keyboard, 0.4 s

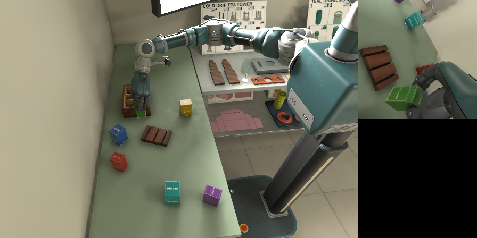R -166 645 672, -33 94 -6, 20 0 -98, 31, tips 15 24 124, 23 70 125, 6 70 125, -10 43 56, -22 42 51. Base. Camera 787, 0 74 67, 100 0 0

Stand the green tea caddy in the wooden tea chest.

> a11 r9 w101 e3 x15
